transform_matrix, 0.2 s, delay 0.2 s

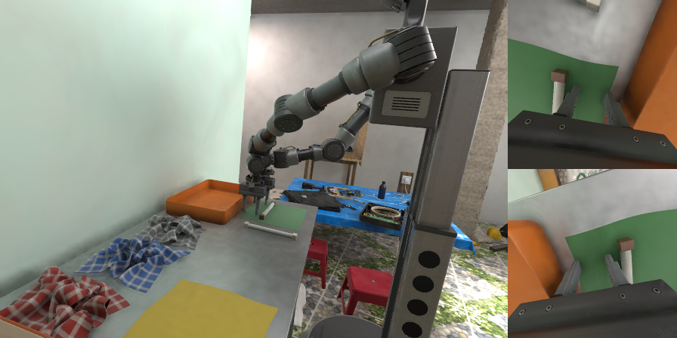R 553 -106 19, 0 0 -100, -100 -6 0, 46. L 544 41 20, 0 0 -100, 100 7 0, 46. Base. Camera 143 1082 452, 35 -91 -21, -92 -38 8
right matrix: 0.062 -0.998 0.003 0.553 -0.998 -0.062 0.003 -0.106 -0.002 -0.003 -1.000 0.019; gripper: 0.046
left matrix: -0.065 0.998 0.004 0.544 0.998 0.065 0.000 0.041 0.000 0.004 -1.000 0.020; gripper: 0.046
base: 0.000 0.000 0.000

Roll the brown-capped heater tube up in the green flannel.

right matrix: 0.063 -0.998 0.002 0.551 -0.998 -0.063 0.001 -0.106 -0.001 -0.002 -1.000 0.014
left matrix: -0.066 0.998 0.003 0.542 0.998 0.066 -0.001 0.041 -0.001 0.003 -1.000 0.016
